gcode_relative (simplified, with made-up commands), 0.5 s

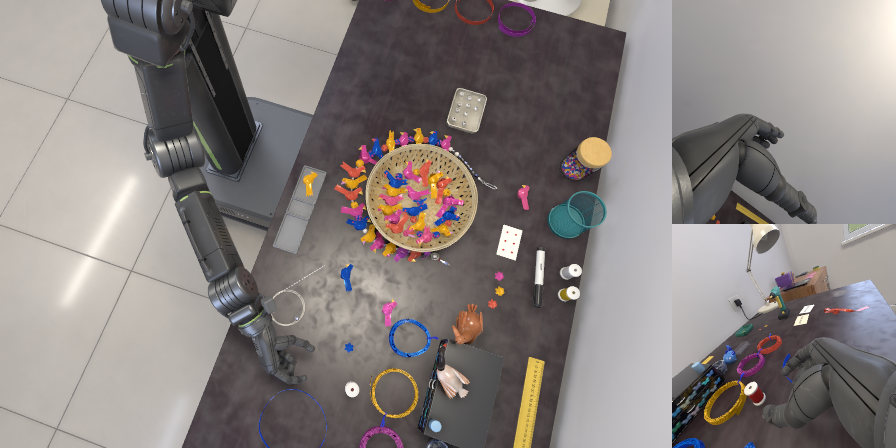R 418 -608 848, 86 10 -49, 7 -99 -8, 28, tips 12 12 104, 12 67 105, 5 37 62, -8 34 56, -18 33 50. L 478 -65 1325, 33 -94 12, -94 -33 4, 81, tips 13 10 103, 18 -89 104, 3 -89 105, -11 -90 102, -24 -88 86. Camera 463 -578 1756, -8 27 -96, 95 32 1

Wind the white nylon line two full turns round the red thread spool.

T1 G91 G1 X39.7 Y-18.4 Z-23.1 A-3.6 B6.9 C-2.6 S28.0
